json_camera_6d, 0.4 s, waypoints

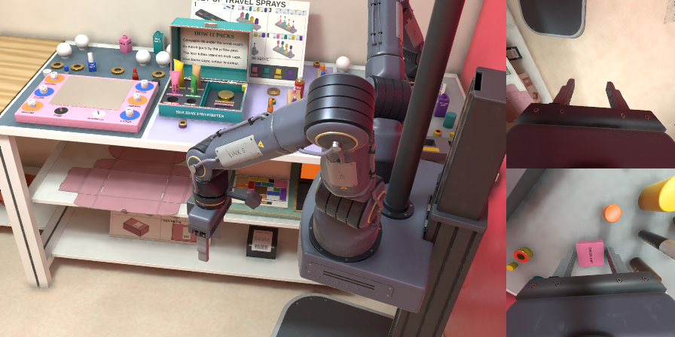R 497 -182 1840, -4 80 60, -78 -41 48, 60. L -88 157 1144, -5 79 61, -35 56 -76, 60. Base. Camera 1749, 5 -79 -61
{"right": {"position": [0.497, -0.182, 1.840], "rotation": [-0.629, 0.445, -0.637, -0.776, -0.405, 0.483], "gripper": 0.060}, "left": {"position": [-0.088, 0.157, 1.144], "rotation": [0.937, 0.245, -0.250, -0.347, 0.556, -0.756], "gripper": 0.060}, "base": [0.000, 0.000, 0.000]}

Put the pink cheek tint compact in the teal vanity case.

{"right": {"position": [0.497, -0.183, 1.840], "rotation": [-0.625, 0.448, -0.639, -0.779, -0.406, 0.478], "gripper": 0.053}, "left": {"position": [-0.088, 0.157, 1.144], "rotation": [0.937, 0.245, -0.250, -0.347, 0.556, -0.755], "gripper": 0.060}, "base": [0.000, 0.000, 0.000]}
